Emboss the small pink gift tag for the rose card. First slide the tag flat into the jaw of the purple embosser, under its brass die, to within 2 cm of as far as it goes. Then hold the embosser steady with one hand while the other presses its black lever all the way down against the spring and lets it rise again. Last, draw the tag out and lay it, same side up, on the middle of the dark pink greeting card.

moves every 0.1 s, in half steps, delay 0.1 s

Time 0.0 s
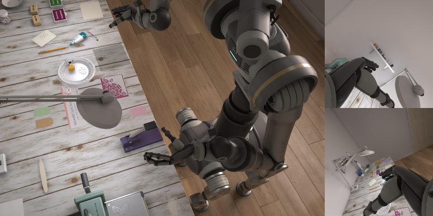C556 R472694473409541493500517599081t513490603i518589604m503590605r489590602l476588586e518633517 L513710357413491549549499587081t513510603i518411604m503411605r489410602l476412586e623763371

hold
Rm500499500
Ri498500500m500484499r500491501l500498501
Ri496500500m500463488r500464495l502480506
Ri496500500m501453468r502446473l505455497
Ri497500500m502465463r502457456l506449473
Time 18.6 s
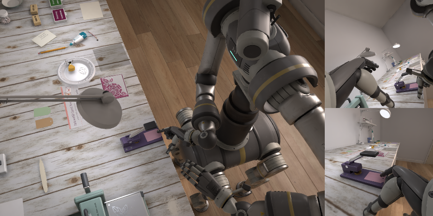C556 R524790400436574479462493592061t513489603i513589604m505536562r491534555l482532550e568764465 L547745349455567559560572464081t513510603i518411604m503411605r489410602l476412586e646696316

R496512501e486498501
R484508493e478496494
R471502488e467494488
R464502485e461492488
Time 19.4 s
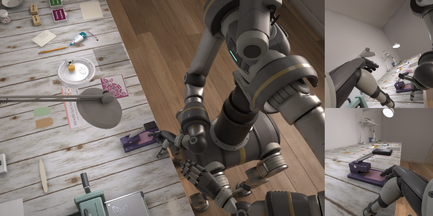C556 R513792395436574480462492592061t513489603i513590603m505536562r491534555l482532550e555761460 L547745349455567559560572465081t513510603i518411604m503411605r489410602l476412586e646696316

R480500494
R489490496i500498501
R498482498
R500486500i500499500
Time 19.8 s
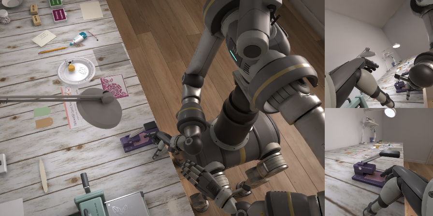C556 R510790394436574479462493592060t513489603i513589604m505536562r491534555l482532550e554760459 L547745349455567559560572464081t513510603i518411604m503411605r489410602l476412586e646695316

hold
Ri500501500
hold
hold
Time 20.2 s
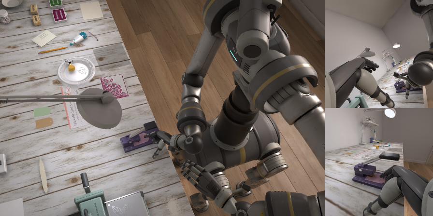C556 R510789394436574479462493592060t513489603i513588604m505536562r491534555l482532550e553760459 L547745349455567559560572464081t513510603i518411604m503411605r489410602l476412586e646695316

hold
R513498526498500498500
R526498550494500499500e536522556
R532498559492500500500e558526564
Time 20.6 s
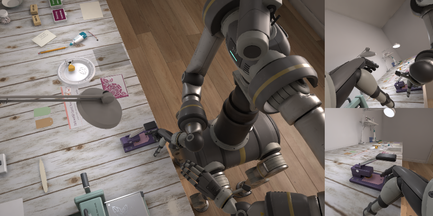C556 R513789400437574478462495592060t513489603i513589604m505536562r491534555l482532550e557763465 L547745349455567559560572464081t513510603i518411604m503411605r489410602l476412586e646696316

R532498557494500499500e563520561
R526504550496500499500e559512551
R520510539496500501500e553508538
R510520520e545504519
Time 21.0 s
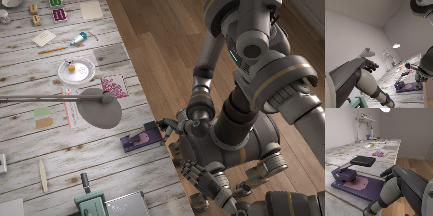C556 R519790411437573474461500592060t513489603i513589604m505536562r491534555l482532550e570766477 L547745349455567559560572464081t513510603i518411604m503411605r489410602l476412586e646696316

R503526505500500500500e535502503
R500518500e520500498
hold
hold
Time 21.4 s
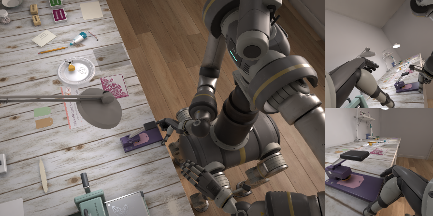C556 R519793412437573474461500592060t513489603i513589604m505536562r491534555l482532550e574766477 L547745349455567559560572464081t513510603i518411604m503411605r489410602l476412586e646696316

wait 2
Lt515493502i501494498m500497500
Lt540468497i502483491m500486497r499494498l499499499
Lt550442483i503476485m500477493r498483492l497495497
Lt532425466i504474480m500471487r497478488l493490492
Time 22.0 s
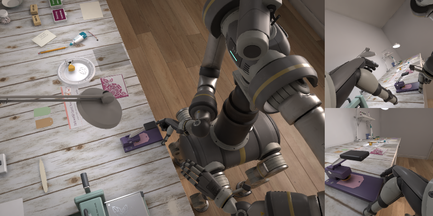C556 R519793412437573474461500592060t513489603i513589604m505536562r491534555l482532550e575766477 L547745349455567559560572464080t541494604i519401600m503402604r489406601l476412586e646696316

Lt499432462m500478487r497477484l492487488
Li502492492m500489491r498487490l493488487
Lt486482490i500499499m500493493l496495495
Lt495497500i497510509m500502501l498498497
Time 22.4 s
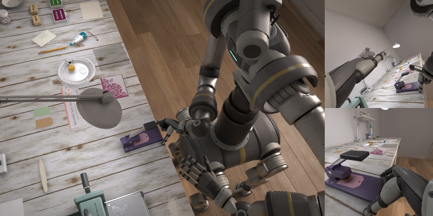C556 R519793412437573474461500592060t513489603i513589604m505536562r491534555l482532550e575766477 L547745349455567559560572464028t555418565i522380583m503376590r486382586l468400576e646696316

Lt494509507i492534522m500532516r500516510l500506505
Lt488521510i493560523m500574507r503558513l504534513
Lt479532506i496568511m502579475r505580485l511561496
Lt473536496i499545501m502553460r505562462l513558470
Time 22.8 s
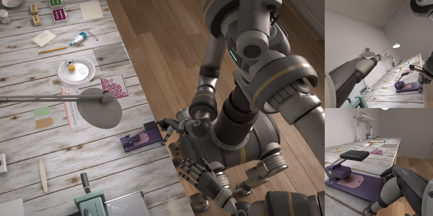C556 R519793412437573474461500592060t513489603i513589604m505536562r491534555l482532550e575766477 L547745349455567559560572464000t543429574i514424607m503429604r487420601l471421588e646696316

Lt479527493i500519497r503528459l504532463
Lt489514495i500504499l504507478
Lt495505498i500501500m500501495l503500494
Lt498501499r500500498l501500497
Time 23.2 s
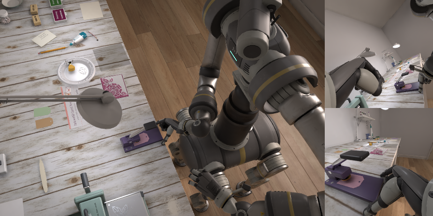C556 R519793412437573474461500592060t513489603i513589604m505536562r491534555l482532550e575766477 L547745349455567559560572464000t521461569i514457605m505463565r492467557l480468553e646696316

Lt499501499e507514507
Lt499501499e515528513
Lt499501499e513534516
Lt499501499e518536519
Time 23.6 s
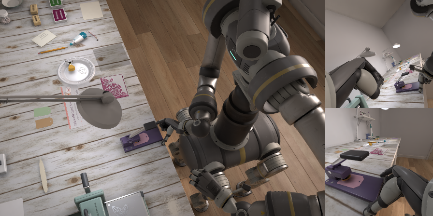C556 R519793412437573474461500592060t513489603i513589604m505536562r491534555l482532550e574766477 L547745349455567559560572465000t519462568i514459605m505464563r492466556l481468551e648700318

Le517540521
Rt499506501i500499500 L497502505t499500500e510538518
Rt500509500i500496501 L477510527498506500500t499500500e481526498
Rt500509498i500493501 L456520554496512501500
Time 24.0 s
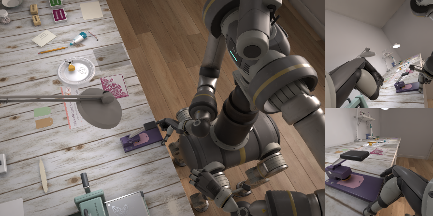C556 R519793412437573474461500592057t513493604i513588604m505536562r491534555l482532550e575766477 L546745350456567559560572464000t518463568i514459605m505464563r492466556l481468551e648708320

Rt500507495i500491497 L447522562494514501500e438522476
Rt500505494i500493495 L451522561494514501500e443546493
Rt500504495i500495494 L452522563494514501500e444560503
R500502500t500504501i500497502 L446524566494514501500
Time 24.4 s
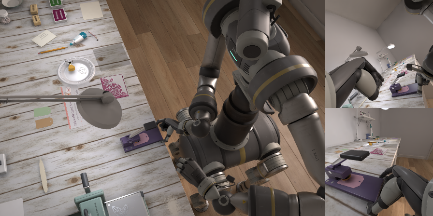C556 R519793411437573474461500592044t513501599i513579601m505536562r491534555l482532550e575766477 L535750364462569561555570455000t518463568i514459605m505464563r492466556l481468551e635717318

R500504500t499508503i500492505m500500498r500500498l500501498 L445524568494514501500
Rt500513503i501486504m500500497l501500498 L445524568494514501500
Rt500514501i501485501r500500497l501500498 L450524567494514499500
R498504500t500513499i501485499m500500497l501500498 L454522566494512499500
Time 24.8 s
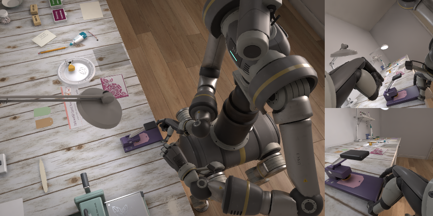C556 R520793411437573474461499592042t513502601i513578604m505536560r491534554l482533548e575766477 L523756379468572562549569446000t518463568i514459605m505464563r492466556l481468551e618729320

Rm500500497r500500498 L462520565496508501500
Rr500500498l500500498 L472518565
Rm500500497r500500498l500500498 L478518564
L482518561
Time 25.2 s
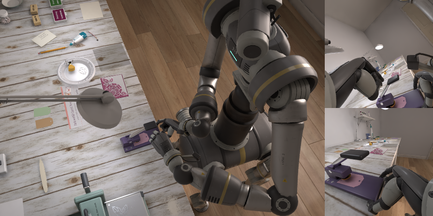C556 R520794411437573474461500592041t514504601i513579603m505536557r492533551l482533546e575766477 L516761393472573562546567442000t518463568i514459605m505464563r492466556l481468551e607736325

Rm500500498r500500498l500501498 L483520558e473528526
L485520556
Rm500501498r500501498 L488520541
L494524520
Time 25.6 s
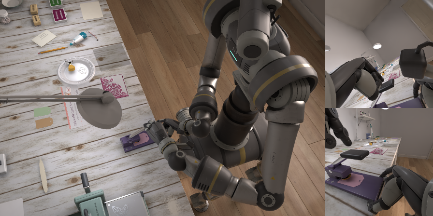C556 R520794411437573474461500592041t514504601i513579603m505536554r492533549l482534544e575766477 L512765406471573562546567442000t518463568i514459605m505464563r492466556l481468551e602741330

L503528505
L509528504
L511530504
L511532506
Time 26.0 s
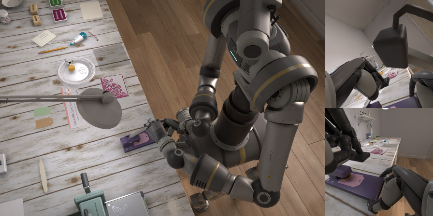C556 R520794411437573473461500592041t514505602i513579603m505537553r492534548l482534544e575766477 L513771408471573562546568442000t518463568i514459605m505464563r492466556l481468551e603744333

L511534504i500502499
L509536504
L505534505
L503528504i501506498
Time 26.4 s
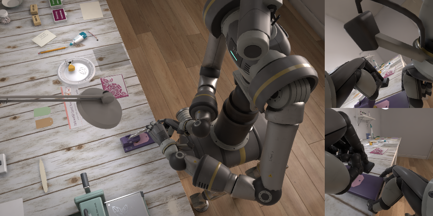C556 R520794411437573473461500592041t514505602i513580603m505537553r492534548l482534544e575766477 L515777409471573562546568442000t518463568i514457605m505464563r492466556l481468551e605746335

L500526502i501508498
L500526502
L500524500i501505498
hold
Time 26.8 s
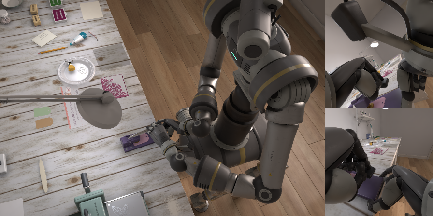C556 R520794411437573473461500592041t514505602i514580603m505537553r492534548l482534544e575766477 L516779409471572563545568443000t518463568i514457605m505464563r492466556l481468551e606747337

hold
L498518502i501506498
L496504501i501507498
L494486499i501507498
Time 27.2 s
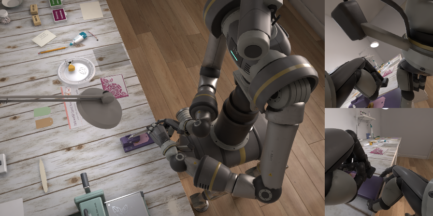C556 R520794411438573473461500592041t514505602i514580603m505537553r492534548l482534544e575766477 L516778409471572563545568443000t518463568i514457606m505464563r492466556l481468551e606747336

Rt498509498r500501499l500501499 L489474498i501508497
L489470494i501508497
L486470493i501509497
L484468491
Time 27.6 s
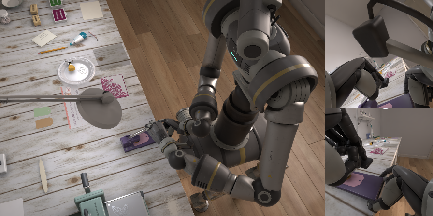C556 R520794411438573473461500592041t514505602i514580603m505537553r492535547l482535543e575766477 L513771408471573562546568442000t518463568i514459605m505464563r492466556l481468551e603743332

L489466488
L499464484i501506498
L506468470i500503499
L510478457i500499500e523486485
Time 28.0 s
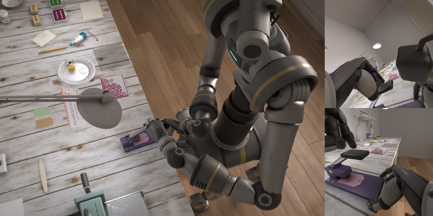C556 R520793411438573473461500592041t514505602i513580603m505537553r492535547l482535543e575766477 L513763404471573562546567442000t517463568i515465603m505464563r492466556l481468551e602739327

L508490470i500498501
L502498489
Li500499501
Li499498501
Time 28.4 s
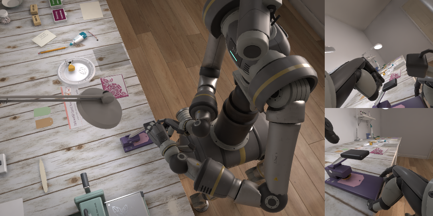C556 R520793411438573473461500592041t514505602i513580603m505537553r492535547l482535543e575766477 L514762400471573562546567442000t517463568i515463604m505464563r492466556l481468551e605738327

Rt497507499i500487501r500501500 L501500496
R498500502t500502500i500496501 L511492465
R498496502t500500501i500500501r500499500 L521482432i500498501
R498488500t503499501i500500501r500499500 L530478418
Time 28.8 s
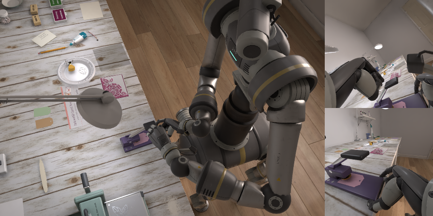C556 R520793411438573473461500592042t513505602i513581603m505537553r492536547l482535543e575766477 L515761394471573562546567442000t518463568i515461604m505464563r492466556l481468551e607737325

R498480500t499500502i500500502e511498496 L535476421502496500500
R498478498t500500502i500501502 L544476424504490499500
R499482494t500496502i500503501m500499502r500500502l500500501 L554476426506486499500
R490488482502500500500t500490500i500505499m500500505l501498502 L559476427508484498500
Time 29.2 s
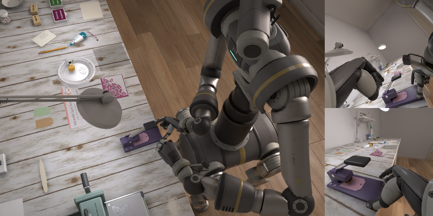C556 R519789411437573474461500592046t513502605i513584605m505537553r492535548l482535543e576766476 L526754375467572562550568447000t518463568i515460605m505464563r492466556l481468551e624724318

R484496471504500501500t500489499i500506499m500499506r500499505l500498504 L559476429508482500500e580442492
R483502467504500501500t499491498m500500505r500499503l500499503e475498466 L556480435506484501500e570440494
R483504469m500500504e465496470 L550482443506486499500
R481502469502500500500m500500503r500500502l500500501e461494471 L546482446506486499500e555458507
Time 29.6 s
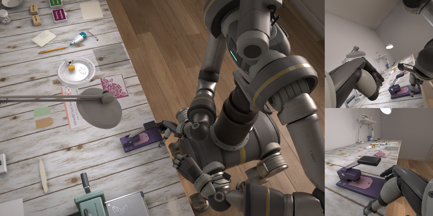C556 R515789404437574476461497592059t513491604i513588604m505537560r492534552l482533547e571765469 L538749360460569561556571457000t518463568i515460605m505464563r492466556l481468551e639711317

R483502469504500499500l500500501e461492471 L550480443506486499500e564484526
R485502468504500501500l500500501e461490469 L548482445506488499500e564498534
R483502465504500501500r500500502l501500503e460486465 L530490465502492500500e537500523
R481504465504500499500e462484465
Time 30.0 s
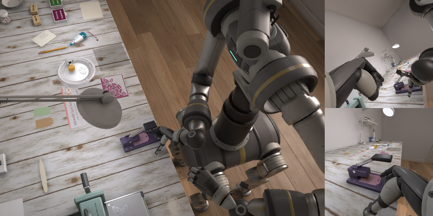C556 R512789397436574478462494592060t513490603i513588604m505536562r492534554l482533548e562763461 L547745350455567559560572465000t518463568i515460605m505464563r492466556l481468551e651708322

R487504478e477490478 L500500498
hold
hold
hold
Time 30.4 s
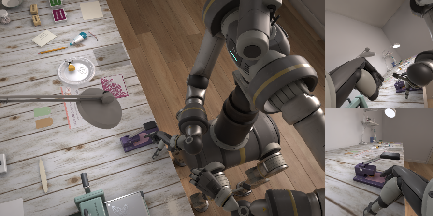C556 R510789394437574479462493592060t513490603i513588604m505536562r492534555l482533550e559762458 L547745349455567559560572464000t518463568i515460605m505464563r492466556l481468551e652708322

hold
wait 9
R498504500
R498510502e488498502
R498512502e482498504
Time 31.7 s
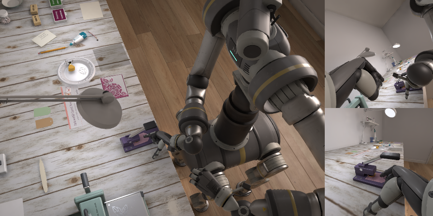C556 R510790394437575479462493592060t513490603i513588604m505536562r492534555l482533550e558761459 L547745349455567559560572464000t518463568i515460605m505464563r492466556l481468551e651708322

R500510502e484498503
R515506505e489500508
R529502510e495502513
R536502515e513506516
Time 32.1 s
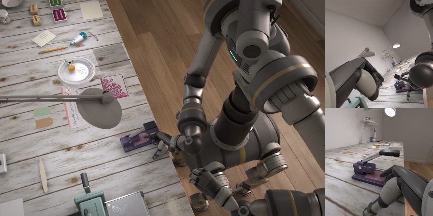C556 R512792395437574479462493592060t513490603i514588604m505536562r492534555l482533550e556761461 L547745349455567559560572464000t518463568i515460605m505464563r492466556l481468551e651708322

R535502513500500500500i499501499e531510514
R537500513e539512512
R535500511i498502499e539510510
R527500511e530506508
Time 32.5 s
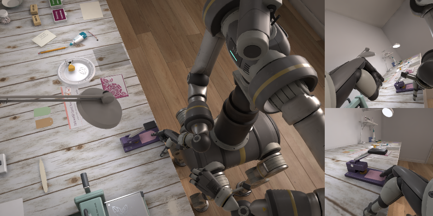C556 R520792398437574479461493592059t513490603i514587605m505536562r492534555l482533550e563764464 L547745349455567559560572464000t518463568i515460605m505464563r492466556l481468551e651708322

R518500507e522504506
R509492504i498502499e517502503
R502482502e514502499
R500486500i500501500e510500498
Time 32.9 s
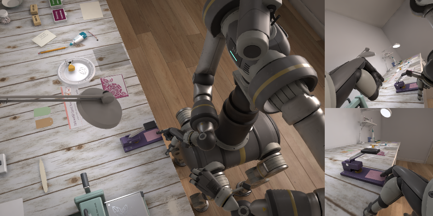C556 R524790400437574479461493592060t513490603i512589604m505536562r492534555l482533550e567764465 L547745349455567559560572464000t518463568i515460605m505464563r492466556l481468551e651708322

Ri501500500
hold
hold
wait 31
R495500507501500496500t500506501i500493502
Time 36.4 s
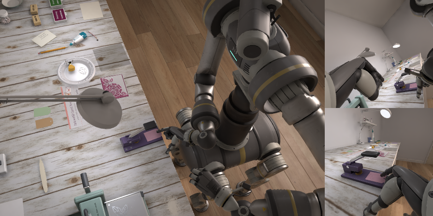C556 R524789400437574479461493592060t513490603i512590603m505536562r492534555l482533550e568764464 L547745349455567559560572464000t518463568i515460605m505464563r492466556l481468551e651708322

R491500514501498494500t500509499i500489498
R489502517500498492500t500512495i500487494
R489502517500498492500t500512489i500489489
R489500517500498492500t500510488i500495493
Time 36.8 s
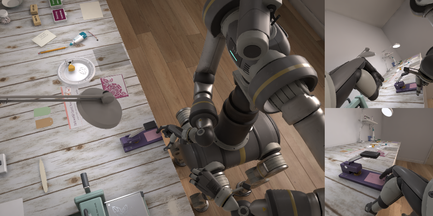C556 R522789402441578479460495592042t513501601i513575600m505536562r492534555l482533550e567765468 L547745349455567559560572464000t518463568i515460605m505464563r492466556l481468551e651708322

R489500517500500490500t500504494i500497494e505502513
R489502517500500490500t500502497i500499498e512504510
R489502517500498492500t500506500i501493498m500500499l500500499e513504512
R487502517502498491500t500501499i500499499m500500501l500499500e510502510
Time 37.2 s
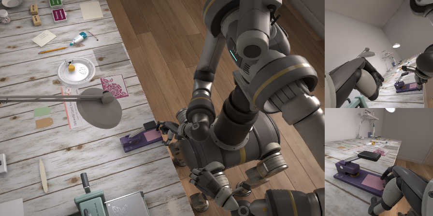C556 R520790406447582478459497591032t513509592i513571593m505536562r492534555l482533550e568765471 L547745349455567559560572464000t518463568i515460605m505464563r492466556l481468551e651708322

R487500517502498491500t500504499i501496499m500501500l500500499e510500510
R489500517500498492500t500509498i501491498m500500498r500500498l500500498e510502510
R491502516500500492500t500498499i500501499m500500501r500500501l500500501e510502508
R494502509m500500501l500500501e507502505
